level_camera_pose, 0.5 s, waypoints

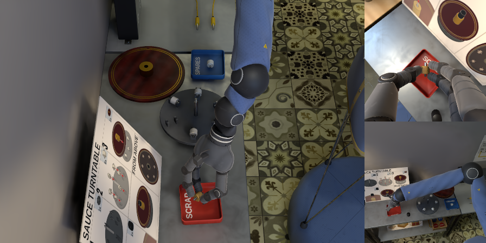R 36 1347 882, -27 92 -27, -69 2 73, 13, tips 0 -19 176, 15 17 178, -15 16 177. Base. Camera 1422, -1 77 64, 100 1 0
R509837471473592473431502573013t500500500i500500500m500500500 B500500500

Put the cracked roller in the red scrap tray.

R510841472473592473431502573000t500506498i500493498m500498499
